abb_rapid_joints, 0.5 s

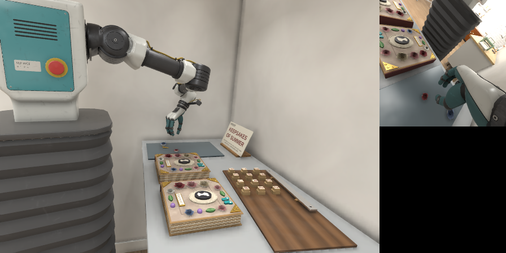R joints -10 76 86 110 -94 -114, 262 -514 114, -1 0 -100, -32 95 0, 26, tips 15 26 124, 24 67 125, 6 68 125, -10 40 66, -21 39 59. Torso joints 462. Base. Camera -717 -117 398, 87 -43 -23, -43 -90 5
MoveAbsJ [-10.2,76.2,86.2,110.4,-94.2,-114.1], vmax, fine, tool0;
g_MoveTo 26.2;
Set_thumb [15.2,26.2,124.2];
Set_index [23.7,67.0,125.5];
Set_middle [6.3,67.8,125.5];
Set_ring [-10.0,40.3,65.8];
Set_little [-21.5,38.7,59.5];
Set_torso [462.3];
Set_base [0.0,0.0,0.0];

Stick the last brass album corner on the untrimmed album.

MoveAbsJ [-10.4,76.3,86.1,110.5,-94.0,-114.4], vmax, fine, tool0;
g_MoveTo 26.7;
Set_thumb [14.6,25.7,124.5];
Set_index [23.7,67.8,125.5];
Set_middle [6.3,67.7,125.5];
Set_ring [-10.0,40.2,65.6];
Set_little [-21.2,38.8,59.5];
Set_base [12.7,1.5,5.3];
